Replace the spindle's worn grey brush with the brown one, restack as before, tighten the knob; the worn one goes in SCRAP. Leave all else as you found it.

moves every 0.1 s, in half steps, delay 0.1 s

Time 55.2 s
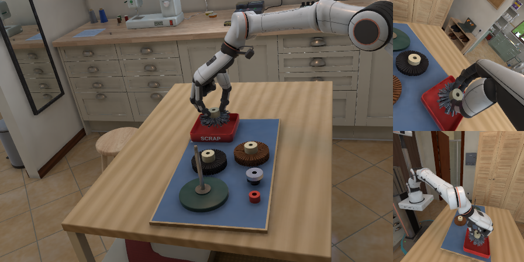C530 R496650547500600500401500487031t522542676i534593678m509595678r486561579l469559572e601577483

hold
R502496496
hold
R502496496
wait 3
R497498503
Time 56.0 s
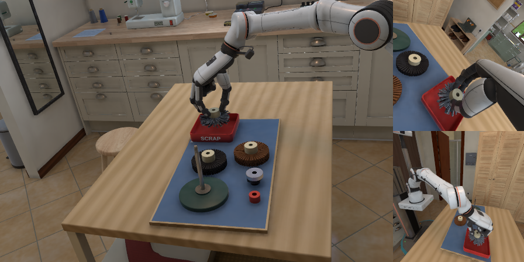C530 R496650546500600500401500487031t522542676i534593678m509595678r486561579l469559572e601577483

R496504507
R497518506
R499526501
R500534500
R501536499
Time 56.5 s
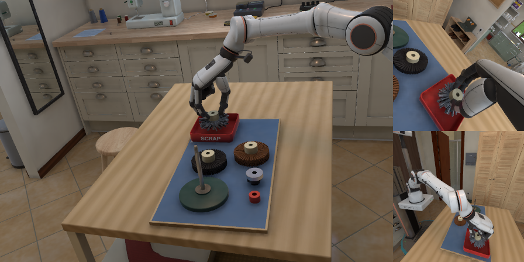C530 R495655548501600500401500487031t522542676i534593678m509595678r486561579l469559572e599581484

R501528499
R501514499t500509498i499496499m500492498
R503506497t500503499i500499499m500497499
Rt500499500i500501500m500501500
Rt500499500i500502500m500502500
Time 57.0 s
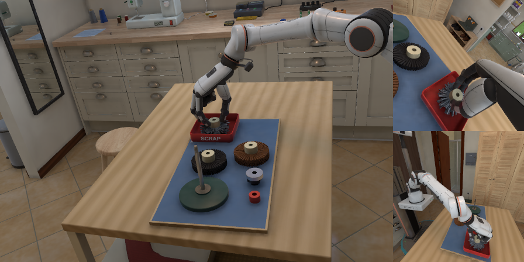C530 R495660548500600500401500487035t522539676i534594678m509597678r486561579l469559572e599582485

Rt500499500i500502500m500503500
Rt500498500i500503500m500503500
Rt500497500i500503500m500503500
R500496497t500497500i500503500r500499502l500499502
R500484497t500495500i500504500m500502500r500496504
R503470497r500497508l501497507
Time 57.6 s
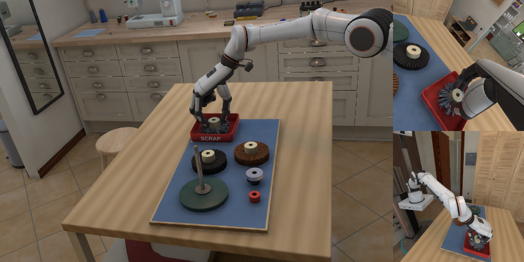C530 R494659548500600500401500487042t521536676i534598677m509600678r486559581l469558574e599582485

R504450493r500499506l501498504
R510440485r500500504l502497505
R522440460500496500500r500500503l501498504
R537450435500494500500r500500503
R548462416500494500500r500500503l500500503
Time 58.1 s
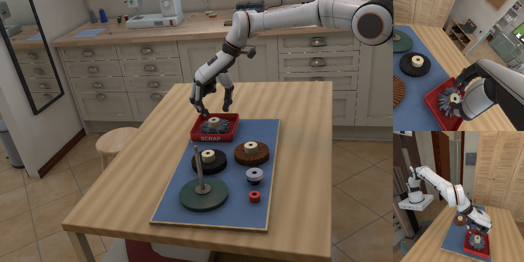C530 R499646540500600500401500485046t521533676i534600678m509601678r486557590l470554581e604568478

R552474407500494500500r500500503
R555488404499494499500r500500503l500501502
R556494403499494499500l500501502
R556504403499494499500
R554512405497494497500
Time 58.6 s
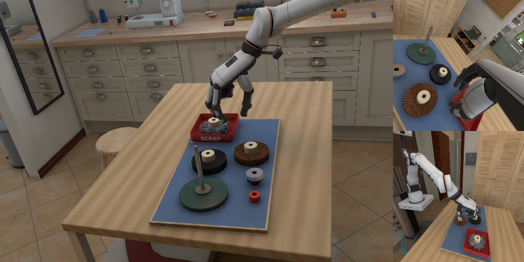C530 R513643515499600501402499481046t521533676i534600678m509601678r486557593l470555584e619546461

R546524418497494497500
R539532433
R525536460499496499500
R512530483
R503518497
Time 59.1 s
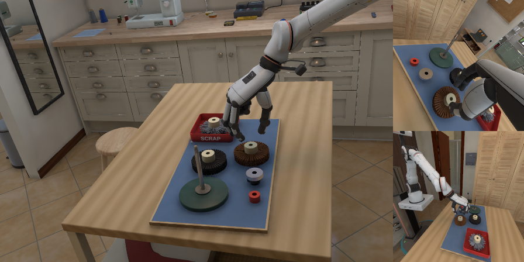C530 R522652501499600501403500477046t521533676i534600678m509601678r486557593l470556585e624541454

R501506499499500499500
hold
hold
R501504504
R501514510
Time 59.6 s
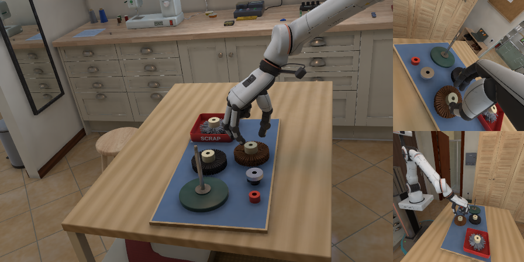C530 R522653501500600500403500477046t521533676i534600678m509601678r486557593l470556585e623542455

R501528507
R501538501t500502501i500499501m500497500
R501534499t500501500i499500500m500498499
R503522497t500506499i499498500m500496499r500500498l501500498
Rt500504500i500496500m500496500r500500501l501500500
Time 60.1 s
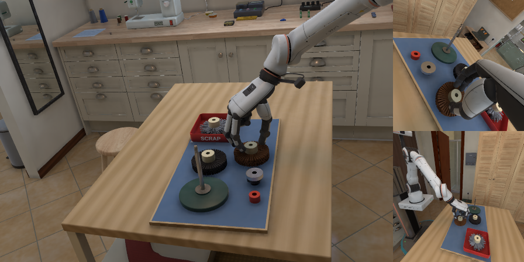C530 R521661502500600500403500477042t522535676i533599678m509598677r486557593l470556584e621544457

R503502500t500509500i500490500m500491500
Rt500509500i500489500m500498500l500500501
R501500499t500501499i500501499r499500500
Rt500504498i499502499m500498498r500500496l500500497
Rt501507498i499500499m500496498
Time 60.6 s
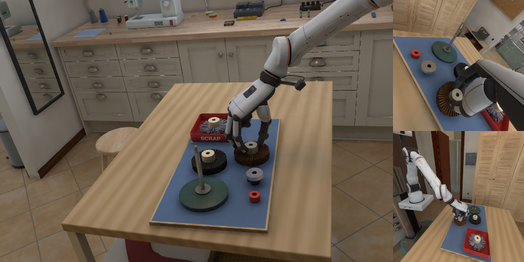C530 R521661502500600500403500477034t522540676i534595677m509596678r486557593l470556584e620544457

Rt500504499i500499500m500497499r500500496l501501496
Rt500504499i500498499m500496499r500500496l501501496
R503492500t500506499i500497499m500495499r500500496
R503480500t500507499r500501496l501501497
R501460499t500508498r500501496l500501497
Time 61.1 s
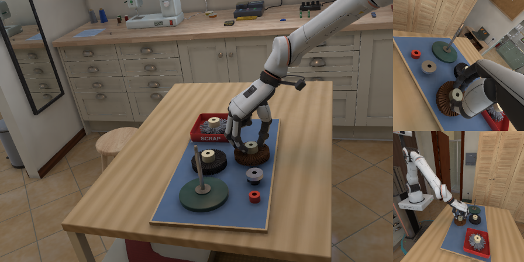C530 R522660502500600500403500477032t522540676i534594677m509595678r486557586l470557578e621544457

R499440496i500497500m500495499r499501496l500501497
R492422488t500509498i499496500m500494498r499501496l500501497
R484412480t500510498i499495499m500493498r499501496l500501497
R471410469t500511498i499495499m500492498
R464416459t500512497r500502498l500501498
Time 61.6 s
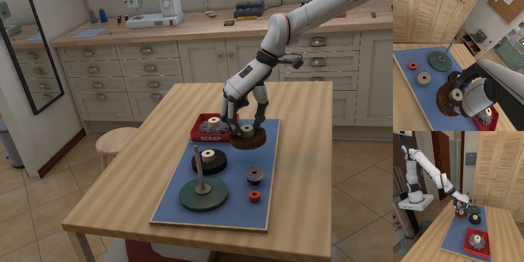C530 R518640498500600500403500477031t522541676i533593677m509594678r486559581l469559573e625540451

R457422452t500514497i499495499m499492498
R452430446m499492497r500502499
R448436442
R445442439
R442450436
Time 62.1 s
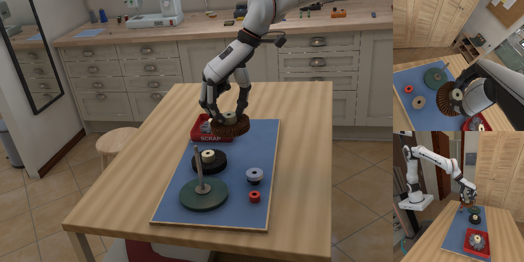C530 R504622483501600500403501477031t522541676i533593678m508594678r486561579l469560572e624539446

R441456435
R441464432
R440472430
R444484438
R453500448
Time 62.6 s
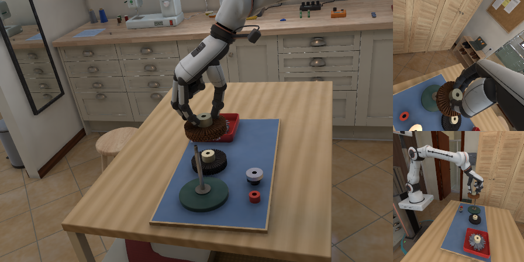C530 R488614465501600500403501477031t522541676i533593678m508594678r486561579l469560572e615542442

R471514467
R488520484
R499516496
R503508500
hold
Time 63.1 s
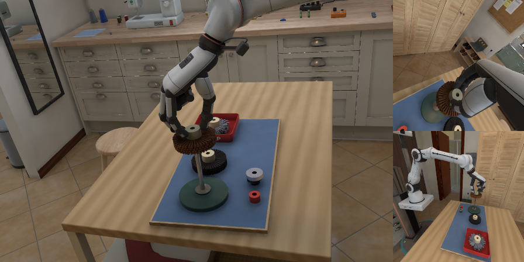C530 R484618460501600500403501477031t522541676i533593678m508594678r486561579l469560572e612544442

hold
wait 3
R503500503t499513497
hold
hold
hold
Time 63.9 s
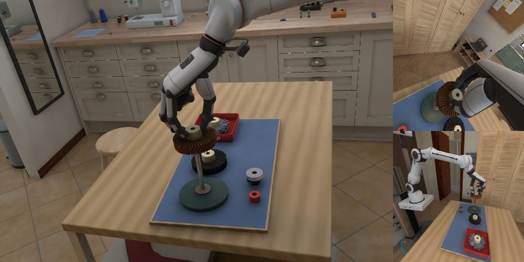C530 R484618461500600500403500477031t521541676i533593678m508594678r486561579l469560572e612544442

R501500499
R500506497
R501512499
R503516500
R503526500
R503540500
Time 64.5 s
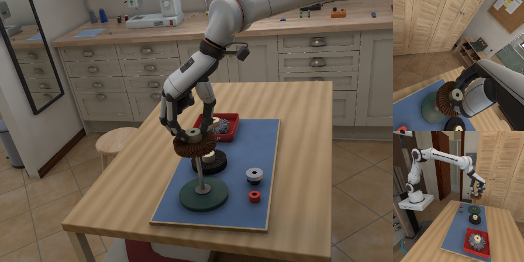C530 R483621461500600500403500477031t521541676i533593678m508594678r486561579l469560572e612544442

R503560500
R503574500
R503582500
R503580500
R503578500
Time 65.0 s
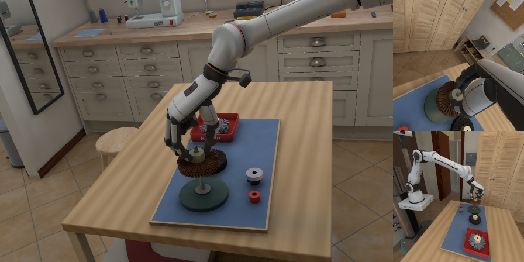C530 R483640461501600500403501477031t521541676i533593678m508594678r486561579l469560572e608547443

R503570500
R501550499
R503532500t499510497i500496499m500493497
R503514500t500503499i500499500m500498499
R503504500t500499500i500501500m500501500
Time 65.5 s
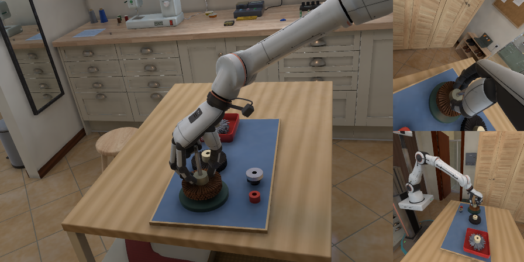C530 R483655461501600500403500477031t521541676i533593678m508594678r486561579l469560572e604549444

Rt500499500i500502500
Rt500498500i500502500m500502500
Rt500498500i500503500m500503500
Rt500497500i500503500m500504500
R501496499t500496500r500499502l500499502
R503484500t500496500i500502500r500496504
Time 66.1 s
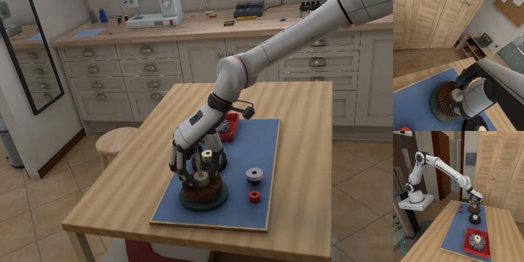C530 R483655461500600500403500477040t521537676i533597678m508599678r486561579l469560572e604549444

R501470501i500502500m501500500r500498508l501497507
R501446501r500499506l501498504
R501428499t501503500i500498500m501497500r500500510l501498509
R501410499i500499500m500499500
R501402501t501508499i500497500m500497499r500500503l501500503
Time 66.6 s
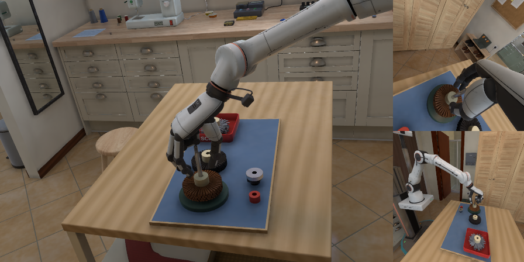C530 R483643461500600500403500477041t521535676i534598678m509598678r486557591l469556581e609546443

R501406501t500501500i500501500m500499500r500500501l501500502
R504416499t500504499i500498500m500497499r500500499l501500500
R517440495t500497500i500499500m500499500r500500501l500499501
R537460490t500502500
R564486483t500497501l500500501
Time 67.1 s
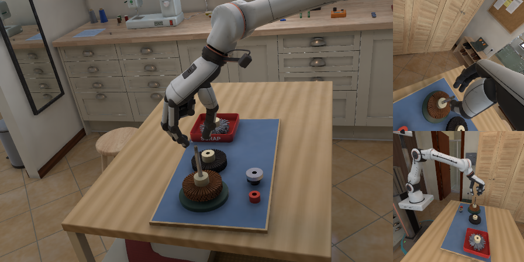C530 R486622460500600500403500477035t522539676i533596678m509596677r486557593l470555584e616542441

R583506477
R590528476
R586546477
R576564478
R566576482
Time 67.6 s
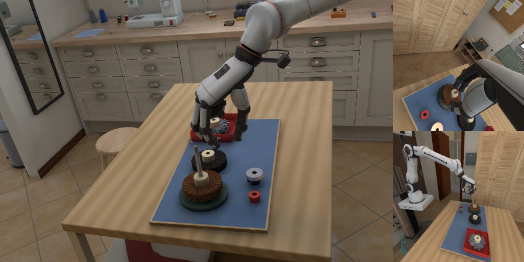C530 R507628454499600500403499477037t522537677i533596678m509596677r486557593l470556585e633535435

R553588486
R537592490
R524586494
R516576496
R507556499
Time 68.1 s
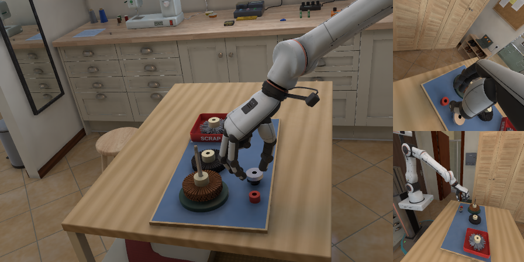C530 R517652451500600500403500477037t522537677i533596678m509596677r486557594l470556585e632535436

R504536499
R503514500
hold
R501498501
hold
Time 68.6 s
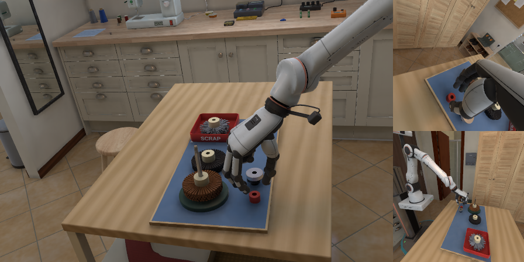C530 R518658451500600500403500477037t522537677i533596678m509596677r486557594l470556585e629536436

R501500499
R501506499
R503516500
R503530500
R501538501t500503500i500499500m500498500
R500532500i500501500m500500501
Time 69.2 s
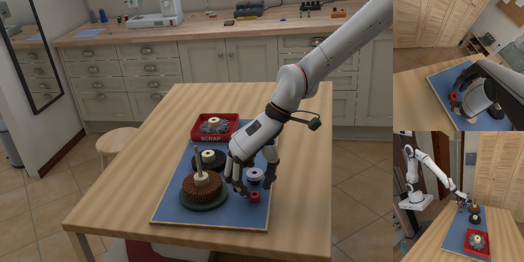C530 R518666451500600500403500477035t522538677i533595678m509595677r486557594l470556585e626537438

R501520499t500506499i500498500m500498500r500500498l500500498
R503508500t500504500i500496500m500496500r500500501l501500500
R503502500t500508500i500491500m500491500r500500501
Rt500508500i500489500m500489500l500500501
Rt500502500i500499500m500499500r500500499
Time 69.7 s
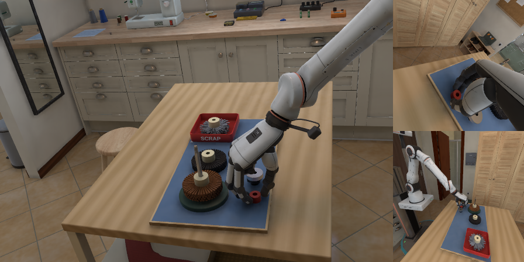C530 R518668451500600500403500477022t522545677i534588678m509589679r486557594l470555585e624538438

Rt500505498i500501499m500499498r500500496l500501497
Rt500509497i499501499m499499498l501501496
R501496501m500497498r500500496
R501486501t500508498i499496499m500494498r500500496l501501496
R501472501r500500496
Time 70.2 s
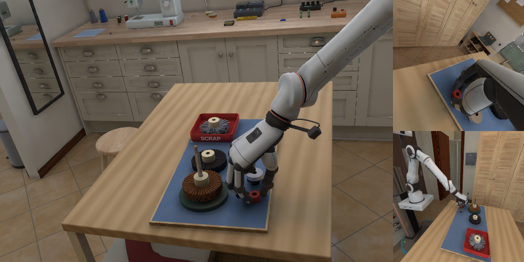C530 R518667451500600500403500477021t522547676i533589677m509590678r486557589l470557580e625538438

R500452500t500505499i500497500m500495499r500501496l501501497
R500432500r500501496l500501497
R496416501r499501496l500501497
R490406504t500507498i500498499r499501496l500501497
R481402507t500508498i500497499m500495498r499501497l500501497
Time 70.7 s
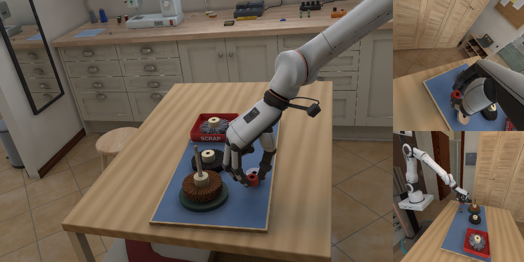C530 R516646452500600500403500477021t522546676i534588678m509590678r486558582l469559575e633535435

R473404509t500509498m499494498r500501497l500501497
R463410510i499497499r500502498
R453414514t500510498i499496499m500493498l500500499
R441424520t500508498i499497499m500494498r499502499
R433436522t499506498m500495498
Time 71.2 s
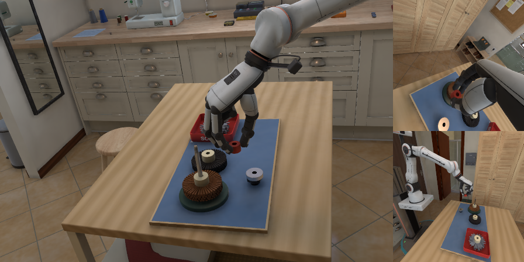C530 R505625455500600500403500477021t522547677i533588677m509589678r486560580l469559572e631535436

R421456525
R417474526t500508498
R427502522t500510498m500494498
R444520517t500511497i500497499
R470528509
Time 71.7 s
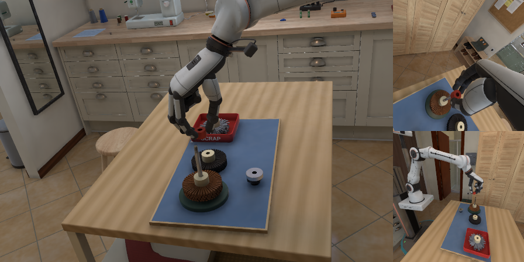C530 R485621461502600500403502477020t522547676i533588677m509589678r485561579l469559572e613543442

R490524504t500510497
R500514500m500493497
R503504500t499506499i499498500m500495498
hold
hold
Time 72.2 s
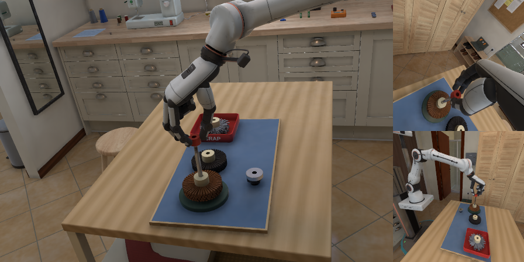C530 R484624461500600500403500477021t521546677i533588678m509589678r485561579l469559572e612544442

R503502500t500507498
R500506500
R500512500
R503518500
R503528500
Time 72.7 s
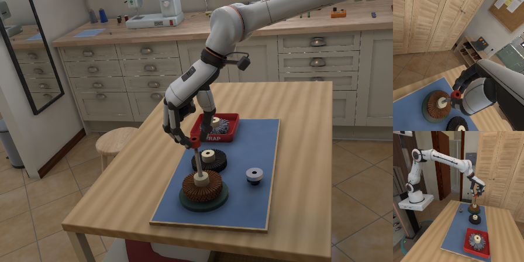C530 R484628461500600500403500477021t521546677i533588678m509589678r485561579l469559572e611545442

R503538500
R503556500
R503568500
R503570500
R503562500t500508498m500494498
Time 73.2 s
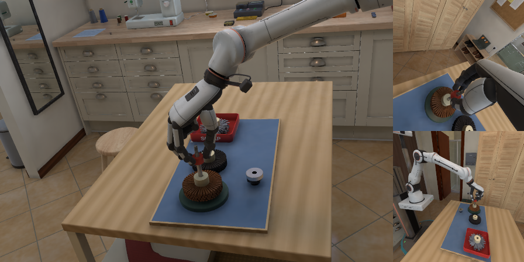C530 R483643461501600500403501477021t521546677i533588678m509589678r485561579l469559572e608547443

R503546500t500509497i500497499
R503528500t500507498i500498499m500495498
R503512500t500502500i500499500m500498500
Rt500499500i500501500m500501500
R503500500t500499500i500502500
